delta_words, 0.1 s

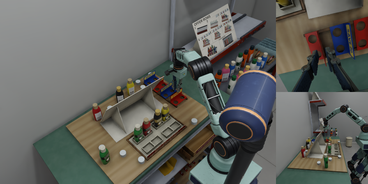R 195 1119 1161, 0 100 0, -66 0 75, 22. Base. Camera 1239, -4 70 71, 100 6 0

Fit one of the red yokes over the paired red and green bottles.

R down 20 tipaway 0 B500500500
